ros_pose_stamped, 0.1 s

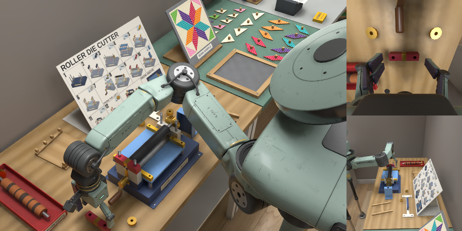R 591 231 55, 0 0 -100, -100 1 0, 99. Base. Camera 59 607 1022, 42 -60 -68, -81 -58 1
pose: {position: {x: 0.5915, y: 0.2310, z: 0.0549}, orientation: {x: 0.704, y: -0.710, z: 0.002, w: 0.001}}
gripper: {position: 0.0985}
base: {forward: 0.0000, left: 0.0000, turn_left: 0.000}

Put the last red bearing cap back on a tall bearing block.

pose: {position: {x: 0.5923, y: 0.2316, z: 0.0439}, orientation: {x: 0.704, y: -0.710, z: 0.002, w: 0.001}}
base: {forward: 0.0000, left: -0.0001, turn_left: 0.000}
